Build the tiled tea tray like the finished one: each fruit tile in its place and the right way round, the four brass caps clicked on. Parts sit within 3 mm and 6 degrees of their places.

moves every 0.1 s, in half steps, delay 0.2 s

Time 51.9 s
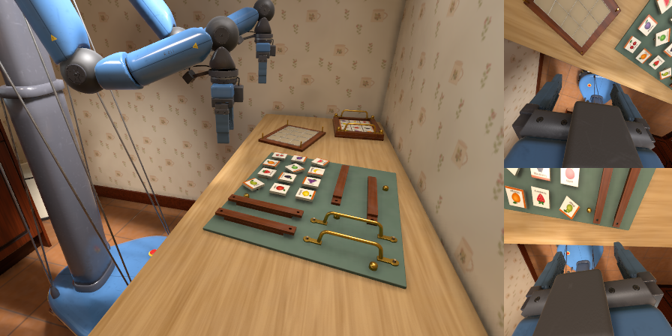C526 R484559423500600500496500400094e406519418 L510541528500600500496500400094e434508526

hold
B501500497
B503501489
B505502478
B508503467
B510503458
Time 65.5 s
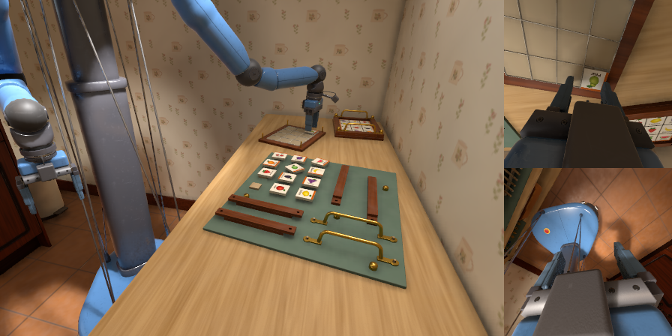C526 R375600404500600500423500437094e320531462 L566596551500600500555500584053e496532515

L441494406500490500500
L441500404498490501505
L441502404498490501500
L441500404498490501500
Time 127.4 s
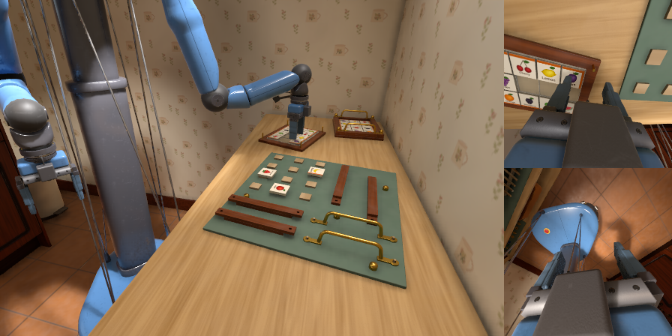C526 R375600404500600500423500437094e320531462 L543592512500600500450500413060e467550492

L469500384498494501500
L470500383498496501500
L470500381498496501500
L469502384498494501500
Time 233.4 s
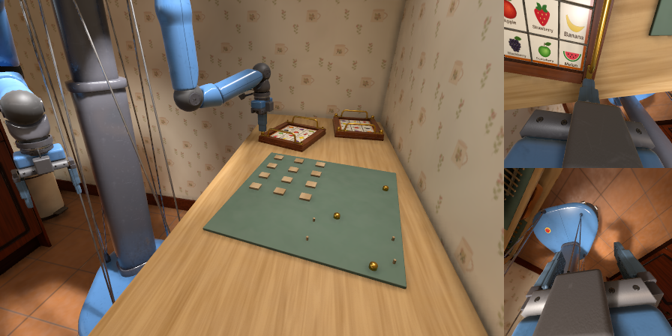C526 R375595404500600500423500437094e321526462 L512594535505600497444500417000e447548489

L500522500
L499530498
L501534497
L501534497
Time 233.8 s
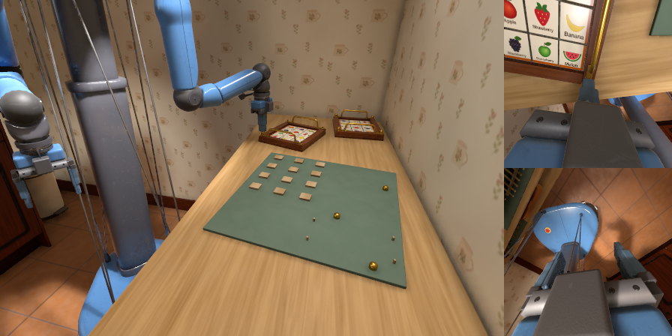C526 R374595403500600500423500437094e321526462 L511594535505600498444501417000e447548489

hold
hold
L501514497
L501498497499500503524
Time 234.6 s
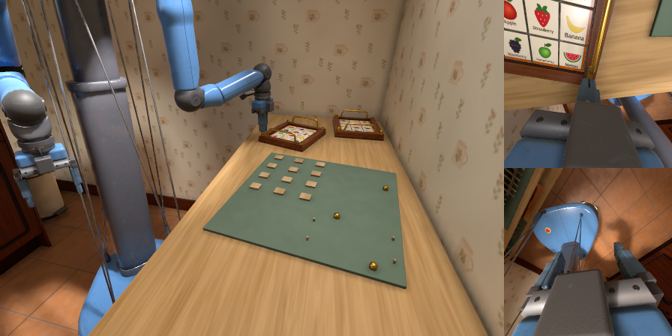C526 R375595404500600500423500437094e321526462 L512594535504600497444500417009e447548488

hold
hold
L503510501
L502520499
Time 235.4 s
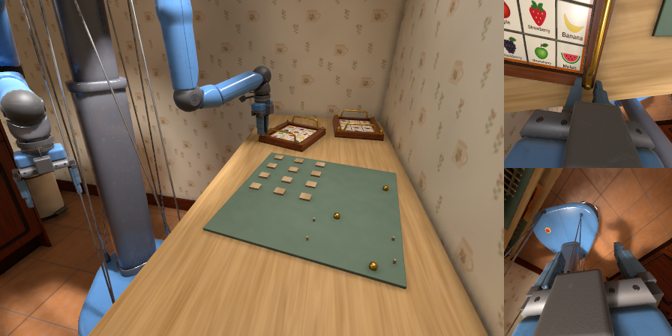C526 R375595404500600500423500437094e321526462 L512597535504600497444500417024e447548488

hold
L501500502500500500476
hold
hold
hold
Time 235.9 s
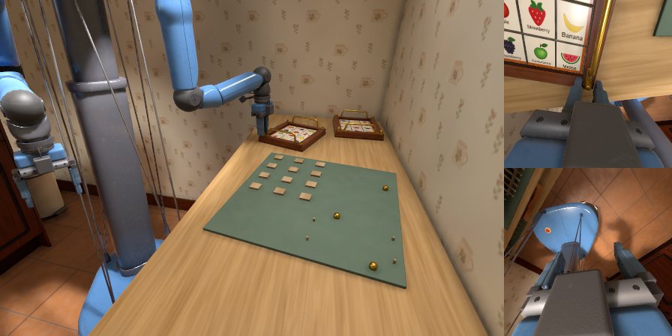C526 R375595404500600500423500437094e321526462 L512597535504600497444500417024e447548488

hold
hold
L500498500
L500496500
L500494500
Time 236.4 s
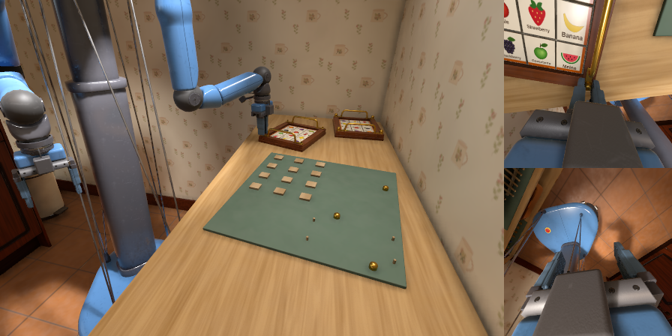C526 R375595404500600500423500437094e321526462 L512597535504600497444500417014e447548488

hold
hold
L500494500499500498510
hold
hold
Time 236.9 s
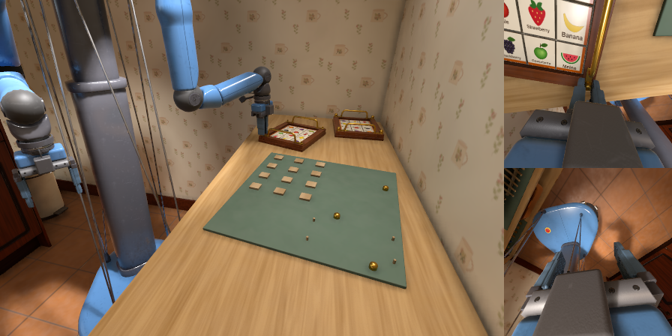C526 R375595404500600500423500437094e321526462 L512597535504600497444500417014e446548488

hold
hold
hold
L500494500
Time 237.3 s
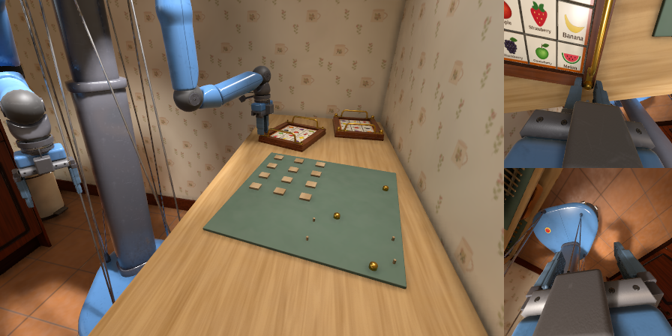C526 R375595404500600500423500437094e321526462 L512596535505600497444500417024e447548488

L500484500
L500466496
L503450488
L510448466
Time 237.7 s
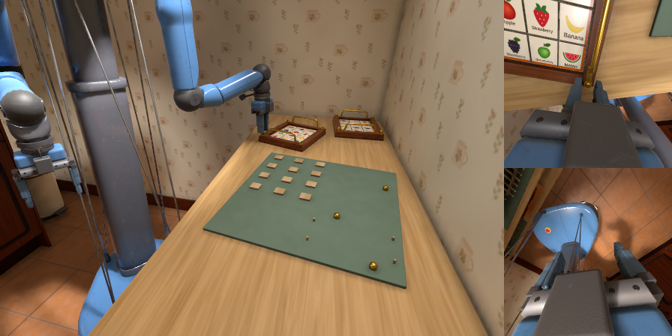C526 R375595404500600500423500437094e321526462 L512594535505600497444500417024e447548488

L519462438501500502500
L526478410
R500500500 L531492394499502503500
L534500386498502501504
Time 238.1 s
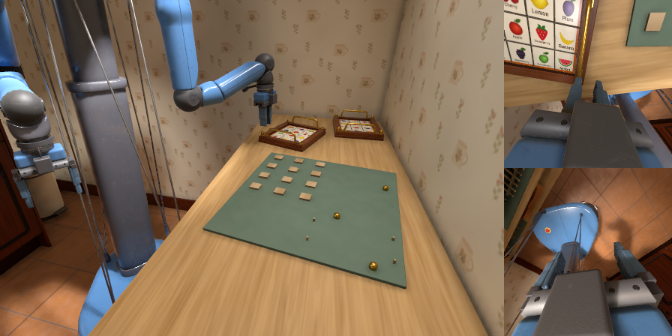C526 R375595404500600500423500437094e321526462 L515584525504600498444501417024e447548488

L534500382500502500500
L534500382500502500505
L535500383498502501500
L535502383498502501500
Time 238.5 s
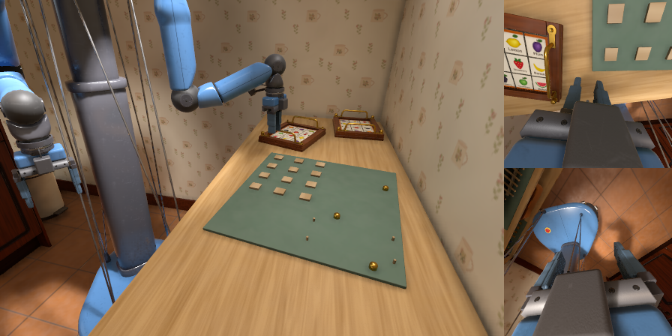C526 R375595404500600500423500437094e320526462 L522583500503600499443501418030e445548487

L536502381
L536500381498502501500
L536500381
L536500381498502501500
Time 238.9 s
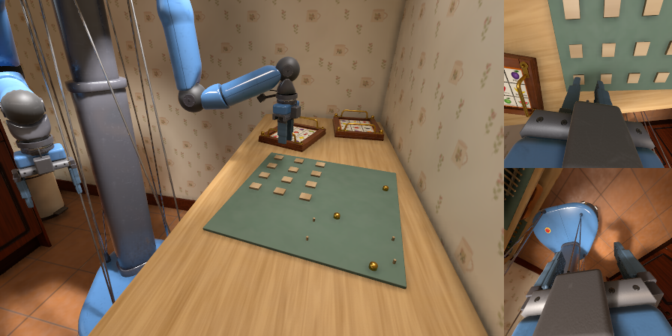C526 R375595404500600500423500437094e320526462 L530583474503600499442501419029e451548486

L536500381
L536500381500502500500
L536500381
L537500382498502501500
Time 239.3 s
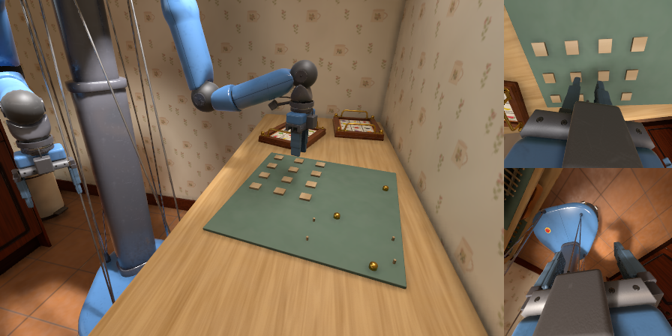C526 R375595404500600500423500437094e320526462 L537583449502600499441500420029e463546480

L537500382499502503500
L537504382
L537512382
L533522389500502500500
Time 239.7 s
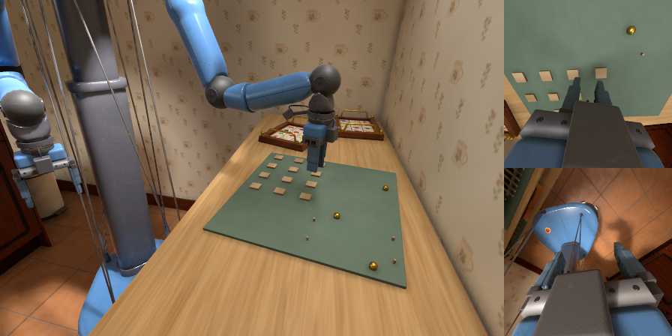C526 R375595404500600500423500437094e320526462 L545584423500600500440500420029e477540467

L529532404
L523534427
L515528457
L507516481
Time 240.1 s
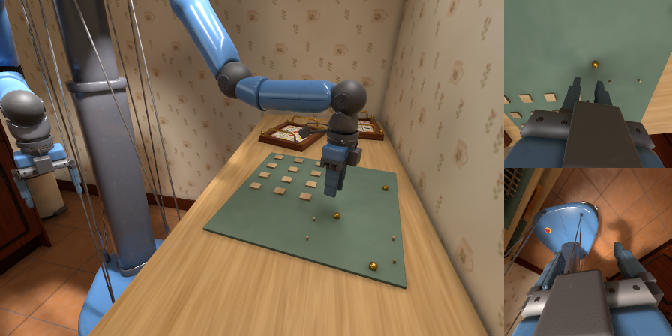C526 R375595404500600500423500437094e320526462 L551589400500600501439501421029e489529452

L502506495
hold
hold
hold
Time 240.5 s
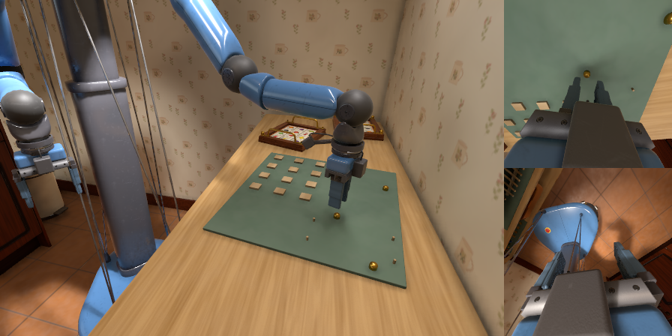C526 R375595404500600500423500437094e320526462 L553592396500600500439500421029e492524447

L503516501
L505532502
L505540502
L503540501
L500530500
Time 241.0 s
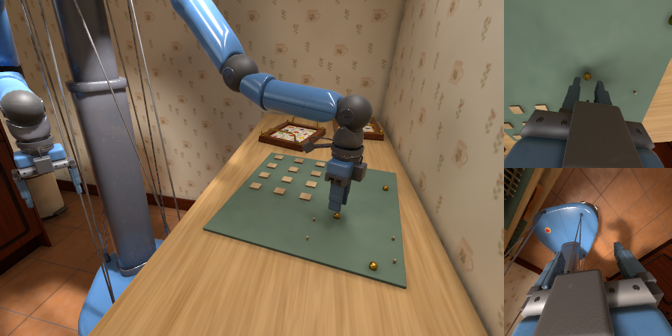C526 R375595404500600500423500437094e320526462 L553595396500600500439500421029e493523447

L500516500
L500508500
hold
hold
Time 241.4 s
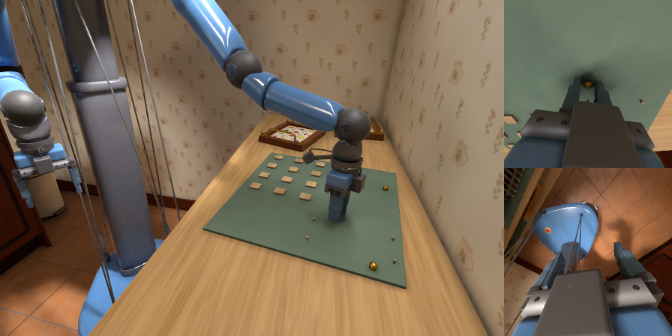C526 R375595404500600500423500437094e320526462 L554603396500600500439500421029e495521445

L500498500500500500470
hold
hold
hold
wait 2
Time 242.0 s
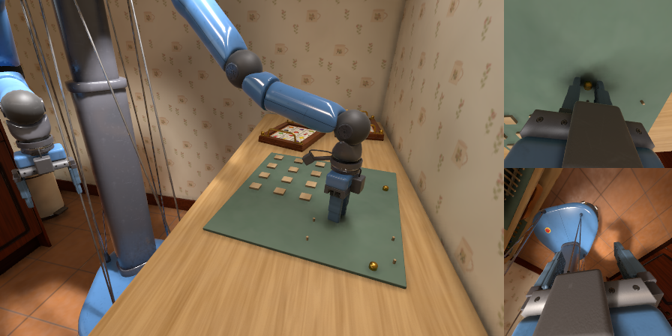C526 R375595404500600500423500437094e320526462 L554603396500600500439500421029e495521445

hold
hold
L500488504
L500474513
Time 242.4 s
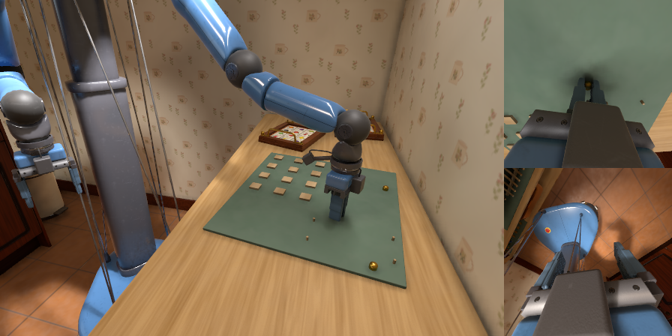C526 R375595404500600500423500437094e320526462 L554603396500600500439500421014e495521445

L498460537
L497450563
L495460591
L496476611500498500500
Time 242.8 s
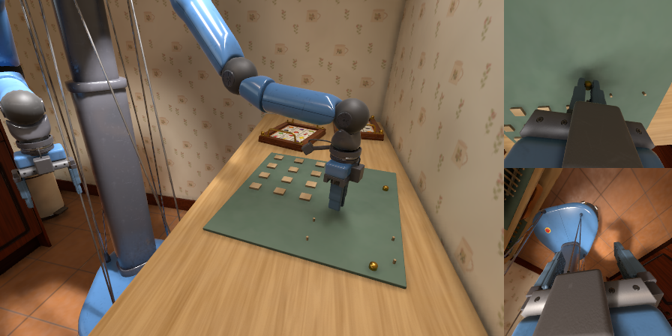C526 R375595404500600500423500437094e320526462 L553596402500600500439500421014e492526449

L495490620
L495498622501498502500
L495502622501496502500
L495500622
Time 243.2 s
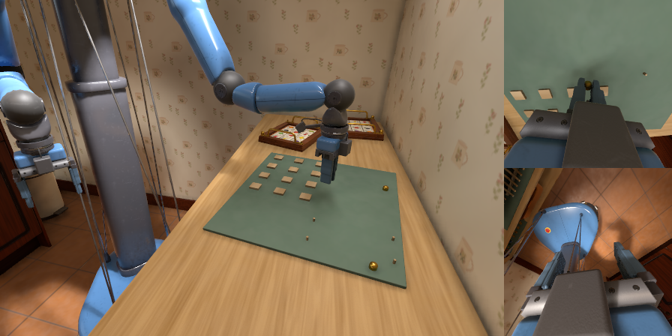C526 R375595404500600500423500437094e320526462 L553591422501600499439500420014e484536464

L495500622
L495502622503498501500
L496502622
L496500622502498499500
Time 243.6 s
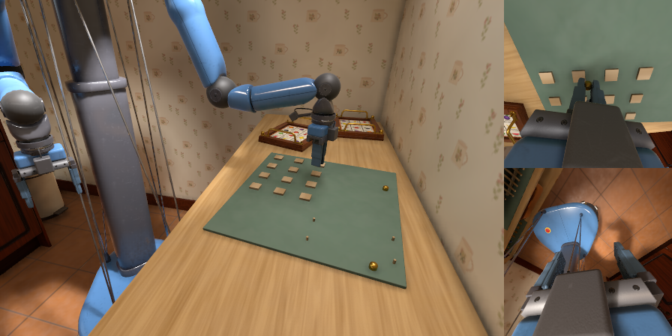C526 R375595404500600500423500437094e320526462 L551592452500600499441499419014e476542476

L495500620
L494500621502498499500
L496500622500496500500
L495500620
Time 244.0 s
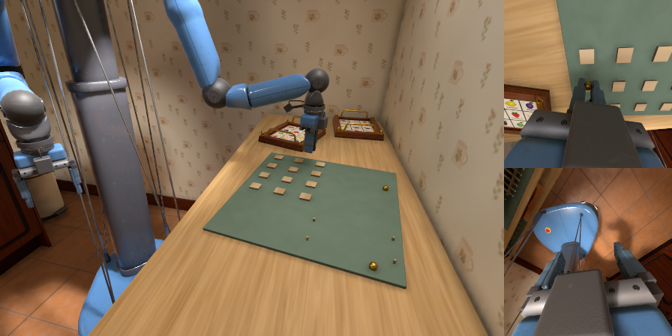C526 R375595404500600500423500437094e320526462 L550592479500600500442500419014e471544484

L496504606503498501500
L497506590
L498508561
L500506533
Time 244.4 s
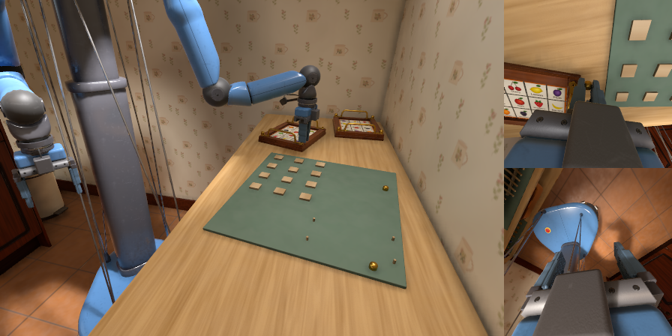C526 R375595404500600500423500437094e320526462 L549592504500600500444500417014e471544490

L500504513
hold
hold
hold
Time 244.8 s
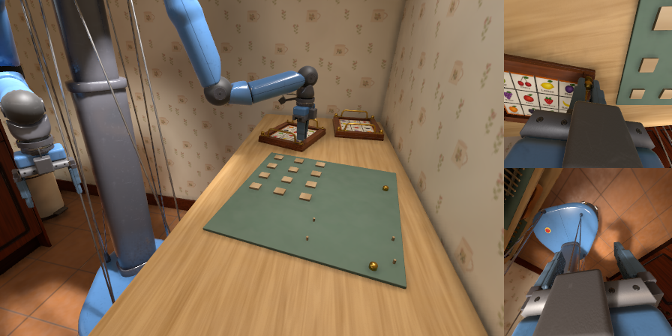C526 R375595404500600500423500437094e320526462 L549594510500600500444500417014e471544493

L500502500
L500506500
L500508500
L500510500
L500508500
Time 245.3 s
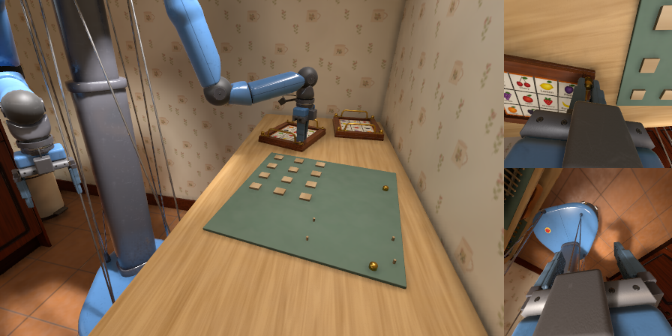C526 R375595404500600500423500437094e320526462 L549595510500600500444500417014e471544493

L499508498
hold
hold
L500500500
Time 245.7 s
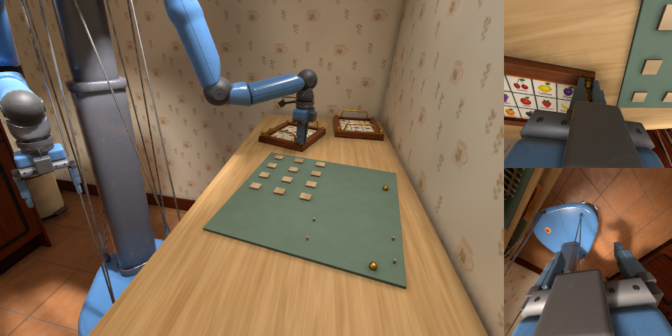C526 R375595404500600500423500437094e320526462 L549596510500600501444500417014e471544493

hold
L500500500500500500510
hold
hold
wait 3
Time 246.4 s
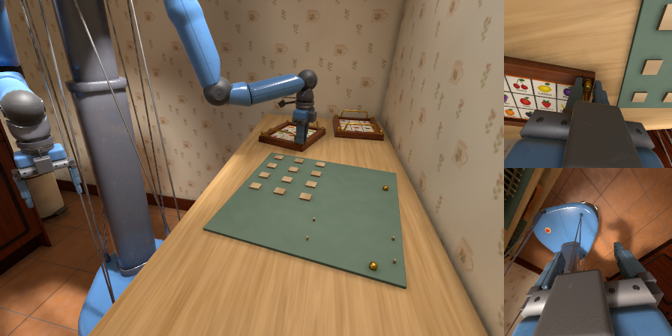C526 R375595404500600500423500437094e320526462 L549596510500600500444500417024e471544493

L500498500
L500492500
L500484500
L500482500
L500484500
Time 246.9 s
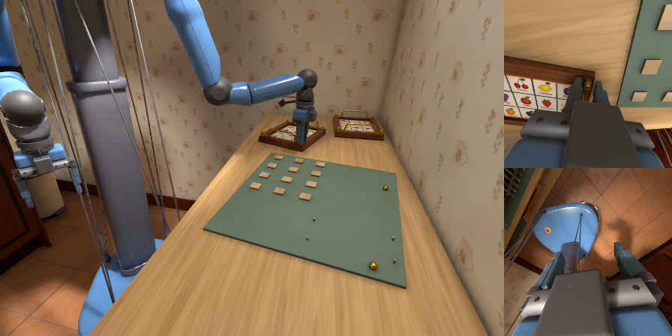C526 R375595404500600500423500437094e320526462 L549595510500600500444500417024e471544493

L500490500
hold
hold
L500500500500500500476
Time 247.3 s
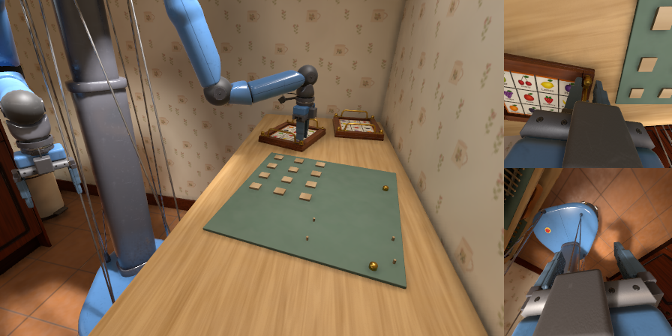C526 R375595404500600500423500437094e320526462 L549593510500600500444500417024e471544493

hold
hold
hold
hold
hold
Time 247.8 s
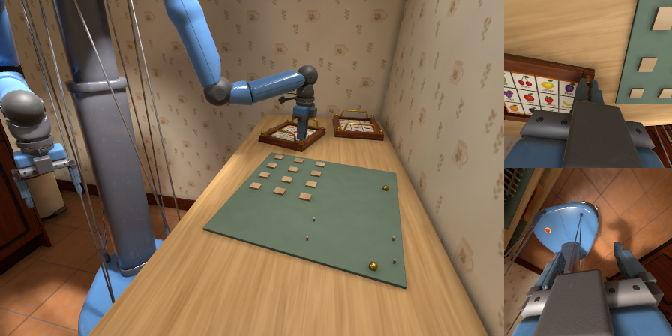C526 R375595404500600500423500437094e320526462 L549593510500600500444500417002e471544493

hold
L500504500
L500506500
L500508500
L500508500
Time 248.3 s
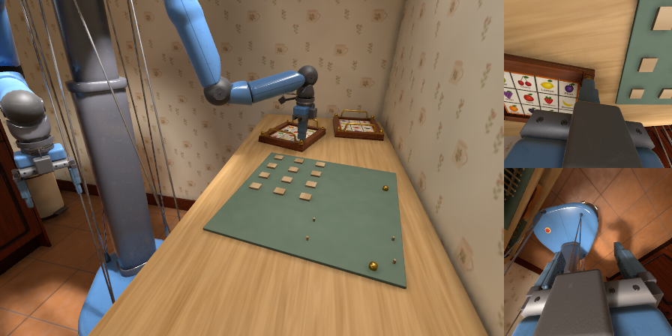C526 R375595404500600500423500437094e320526462 L549593510500600500444500417000e471544493

L500506500
hold
hold
L500514500
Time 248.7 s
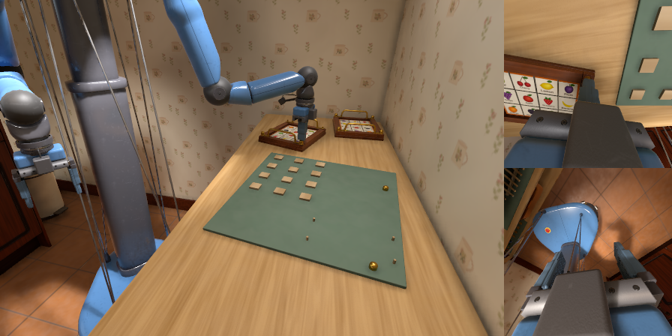C526 R375595404500600500423500437094e320526462 L549594510500600501444501417000e471544493

L500522500
L500528500
L500532500498500501500
hold
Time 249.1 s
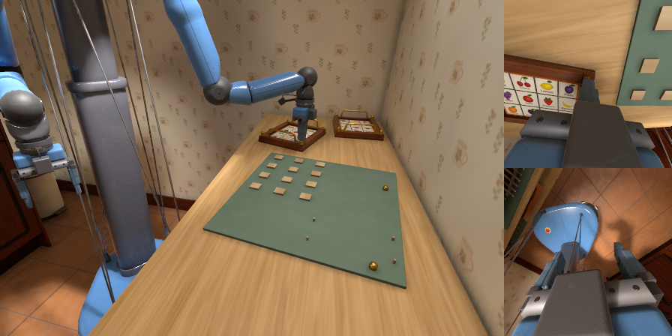C526 R374595404500600500423500437094e320526462 L549594510501600501444501417000e471544493

hold
L500514500
L500498500499500503524
L500494500
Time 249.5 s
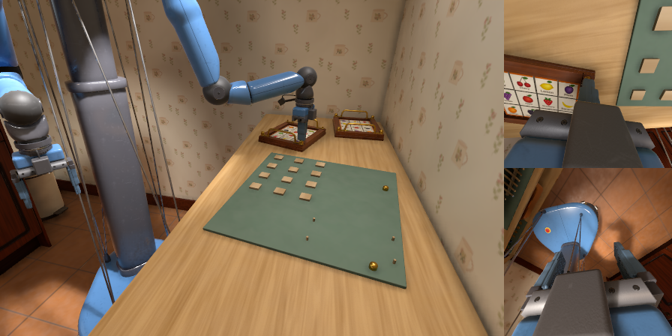C526 R374595404501600500423500437094e320526462 L549594510501600500444501417000e472544493

hold
hold
hold
hold
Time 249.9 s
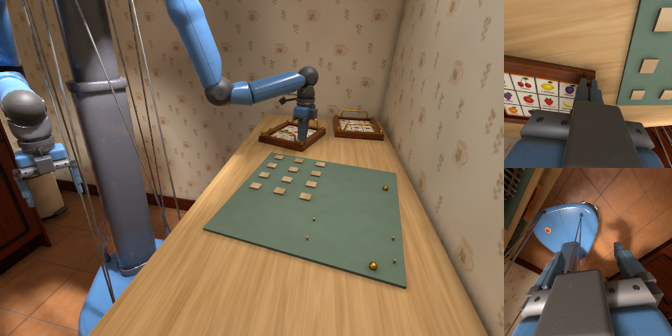C526 R375595404500600500423500437094e321526462 L549594510500600500444500417015e472544493

L502502499
L502510499
L500518500
L498516501
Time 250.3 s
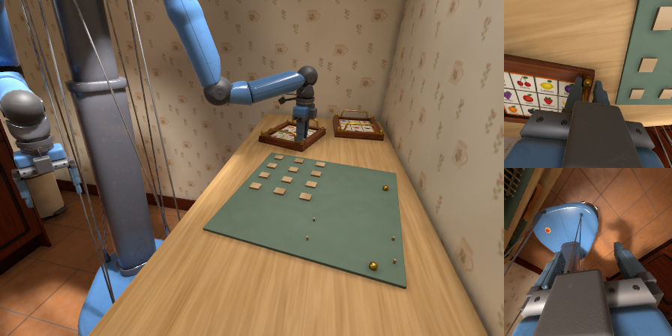C526 R375595404500600500423500437094e320526462 L549594510500600500444500417024e471544493

L498510501
hold
hold
L502500499500500500476
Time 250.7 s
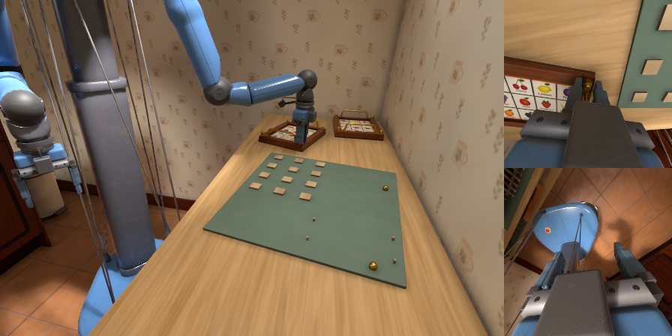C526 R375595404500600500423500437094e320526462 L549597510500600500444500417024e471544493

hold
hold
hold
hold
hold
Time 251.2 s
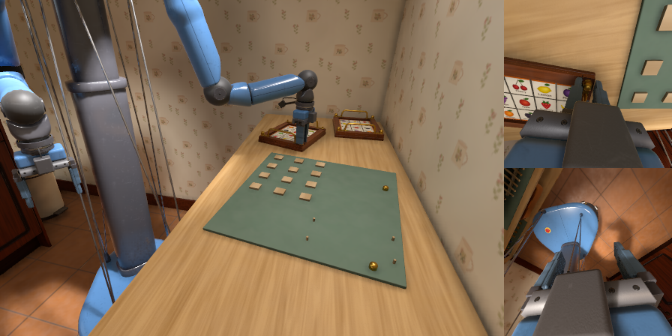C526 R375595404500600500423500437094e320526462 L549597510500600500444500417017e471544493

hold
L500496500
L500494500
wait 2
L500494500500500500510
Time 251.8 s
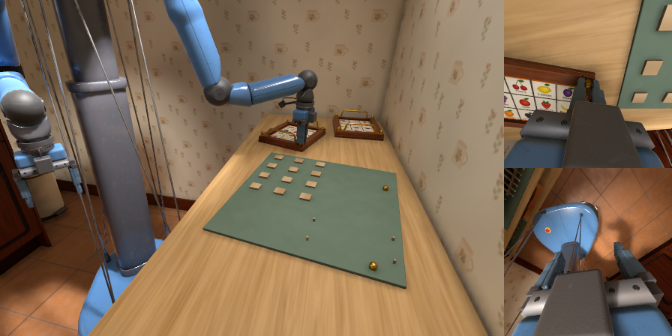C526 R375595404500600500423500437094e320526462 L549597510500600500444500417014e471544493

hold
hold
hold
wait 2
L499500498
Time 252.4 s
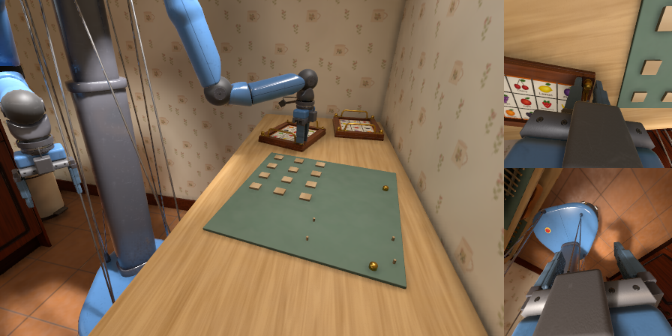C526 R375595404500600500423500437094e320526462 L549596510500600500444500417024e471544493

L502492495
L507482488
L518472469499500498500
L533466449497500495500
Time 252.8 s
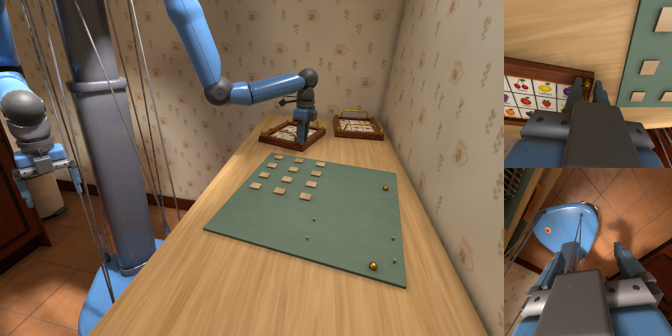C526 R375595404500600500423500437094e320526462 L549595509500600500444500417024e471544493

L545466427497502495500
L554470414496502495504
L560470407496502495500
L559470405495502494505
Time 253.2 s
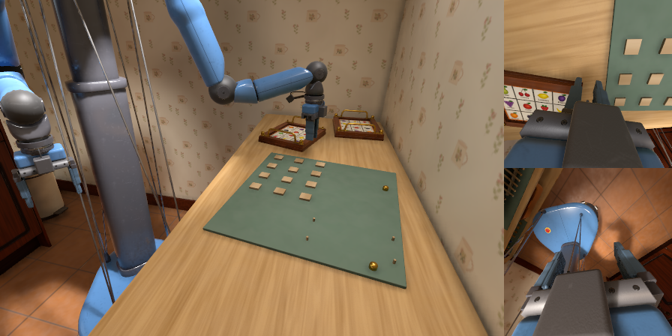C526 R375595404500600500423500437094e320526462 L557588496503600498443500418024e476543490

L559468405495502494500
L559468405495502494500
L559468405495504494500
L560470407495504494500
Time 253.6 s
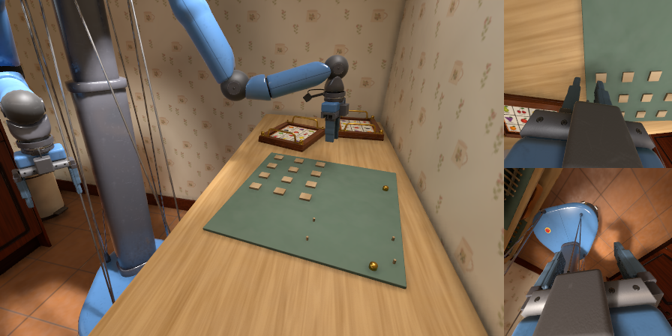C526 R375595404500600500423500437094e320526462 L570581476507600495442500419029e486538485

L560468407495502494500
L559468405495502494500
L559468405497502493500
L556468409497502493500
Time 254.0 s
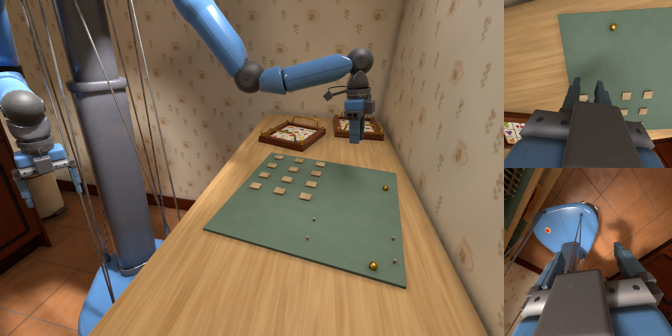C526 R375595404500600500423500437094e320526462 L584575455511599491440500420029e498530477

L551472418495502494500
L544476430496502495500
L531482449
L517488472498500496500
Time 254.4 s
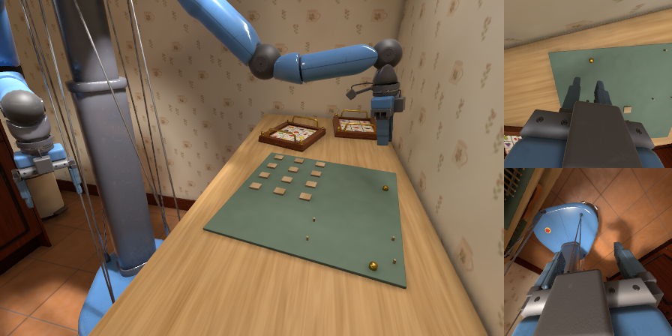C526 R375595404500600500423500437094e320526462 L595568436515598488439500421029e509518467

L508494489
hold
hold
hold
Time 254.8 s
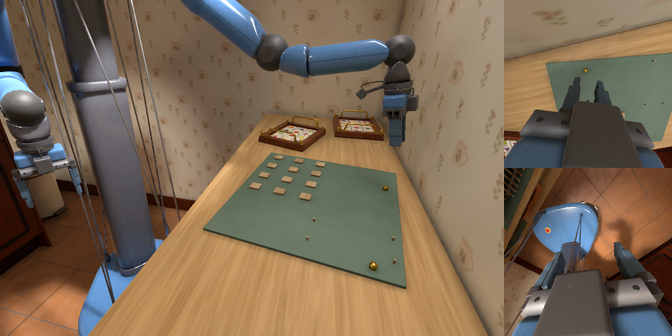C526 R375595404500600500423500437094e320526462 L599566430517598488439500421029e514512463

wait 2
R500504500 L500504500
R500514500e502516499 L498516501e500514500
R500528500e500532500 L500530500e500532500
R500542500e500542500 L500542500e500542500
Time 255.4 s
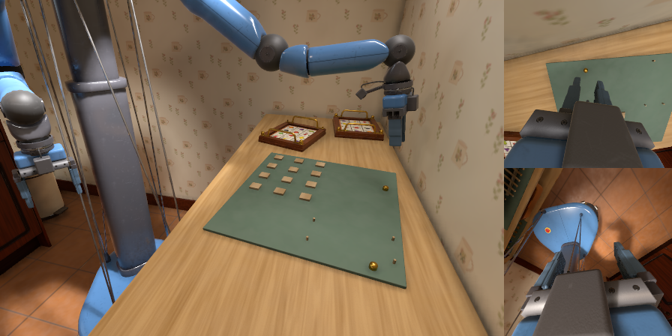C526 R375595404500600500423500437094e320526462 L599566430517598487439500421029e514512463

R500552500e502544499 L500550500e500540500
R500546500e502542499 L500546500e500538500
R500538500e500540500 L500538500e500538500
R500538500e500540500 L500536500e500538500
